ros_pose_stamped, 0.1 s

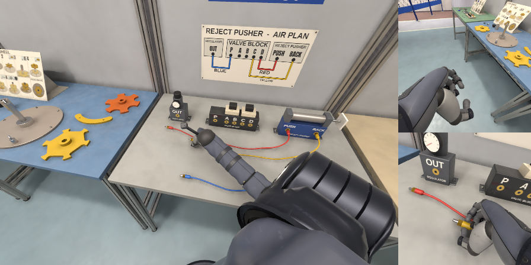R 545 -412 -2, 38 20 -90, 48 -88 0, 4, tips 17 35 106, 18 65 106, 6 43 74, -10 40 66, -21 39 60. L 437 385 238, 28 -52 -81, -82 -57 8, 14, tips 17 -26 107, 17 -68 108, 7 -43 74, -10 -40 66, -21 -39 60. Base. Head -42 45. Camera 109 -54 635, 52 -47 -71, -67 -74 0
right_pose: {position: {x: 0.5453, y: -0.4121, z: -0.0024}, orientation: {x: -0.945, y: -0.243, z: -0.212, w: 0.053}}
right_gripper: {position: 0.0041}
right_thumb: {thumb_x: 0.0175, thumb_y: 0.0353, thumb_z: 0.1063}
right_index: {index_x: 0.0176, index_y: 0.0655, index_z: 0.1065}
right_middle: {middle_x: 0.0061, middle_y: 0.0435, middle_z: 0.0743}
right_ring: {ring_x: -0.0096, ring_y: 0.0399, ring_z: 0.0659}
right_little: {little_x: -0.0210, little_y: 0.0394, little_z: 0.0597}
left_pose: {position: {x: 0.4366, y: 0.3847, z: 0.2382}, orientation: {x: 0.849, y: -0.427, z: 0.257, w: 0.177}}
left_gripper: {position: 0.0143}
left_thumb: {thumb_x: 0.0170, thumb_y: -0.0261, thumb_z: 0.1068}
left_index: {index_x: 0.0173, index_y: -0.0678, index_z: 0.1077}
left_middle: {middle_x: 0.0066, middle_y: -0.0431, middle_z: 0.0737}
left_ring: {ring_x: -0.0100, ring_y: -0.0399, ring_z: 0.0658}
left_little: {little_x: -0.0212, little_y: -0.0386, little_z: 0.0599}
base: {forward: 0.0000, left: 0.0000, turn_left: 0.000}
head: {pan: -0.736, tilt: 0.790}

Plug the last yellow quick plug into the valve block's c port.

right_pose: {position: {x: 0.5461, y: -0.4126, z: -0.0036}, orientation: {x: -0.945, y: -0.243, z: -0.212, w: 0.053}}
right_gripper: {position: 0.0050}
right_thumb: {thumb_x: 0.0175, thumb_y: 0.0343, thumb_z: 0.1053}
right_index: {index_x: 0.0176, index_y: 0.0644, index_z: 0.1065}
right_middle: {middle_x: 0.0061, middle_y: 0.0435, middle_z: 0.0718}
right_ring: {ring_x: -0.0096, ring_y: 0.0404, ring_z: 0.0634}
right_little: {little_x: -0.0210, little_y: 0.0394, little_z: 0.0577}
left_pose: {position: {x: 0.4375, y: 0.3842, z: 0.2380}, orientation: {x: 0.849, y: -0.427, z: 0.256, w: 0.177}}
left_gripper: {position: 0.0145}
left_thumb: {thumb_x: 0.0170, thumb_y: -0.0259, thumb_z: 0.1070}
left_middle: {middle_x: 0.0066, middle_y: -0.0434, middle_z: 0.0734}
left_ring: {ring_x: -0.0101, ring_y: -0.0398, ring_z: 0.0658}
left_little: {little_x: -0.0209, little_y: -0.0387, little_z: 0.0599}
head: {pan: -0.734, tilt: 0.790}
